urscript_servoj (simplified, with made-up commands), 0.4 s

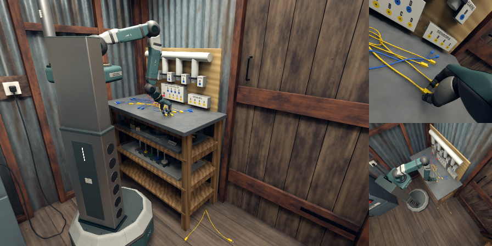R joints 43 67 124 -49 11, 378 -269 866, 10 7 -99, 62 -79 0, 1, tips 15 36 125, 16 60 126, 7 44 71. Torso joints 844. Base. Camera -915 -795 1325, 90 26 -35, 29 -96 1
servoj([0.7537, 1.1705, 2.1603, -0.8488, 0.1927])
rq_move(252)
set_thumb([0.015, 0.036, 0.125])
set_index([0.016, 0.060, 0.126])
set_middle([0.007, 0.044, 0.071])
set_torso([0.844])
set_base([0.000, 0.000, 0.0000])

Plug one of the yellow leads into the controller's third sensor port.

servoj([0.7192, 1.1632, 2.1518, -0.8466, -0.2086])
rq_move(254)
set_thumb([0.015, 0.040, 0.123])
set_index([0.016, 0.057, 0.125])
set_middle([0.007, 0.044, 0.069])
set_base([0.000, 0.000, 0.0003])
